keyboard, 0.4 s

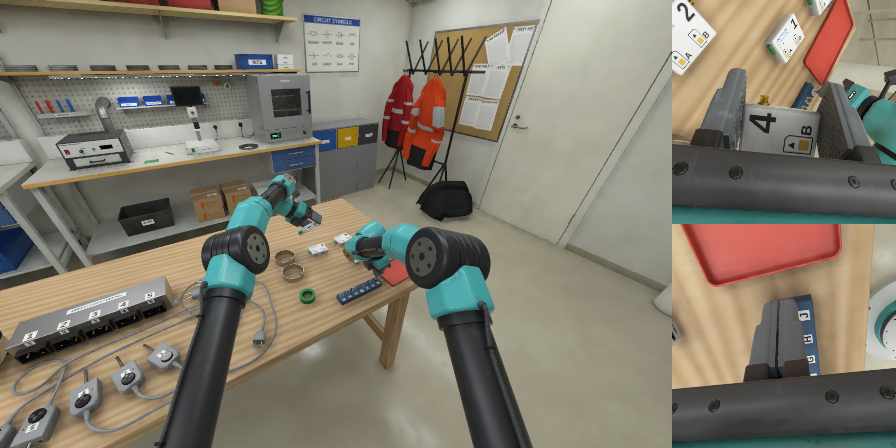R 162 663 702, 23 97 12, 51 -1 -86, 0. L -89 530 844, 74 64 22, 67 -65 -36, 55. Camera 722, 0 54 84, 100 0 0

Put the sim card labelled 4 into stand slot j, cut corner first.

R> a1 f4 L> x13
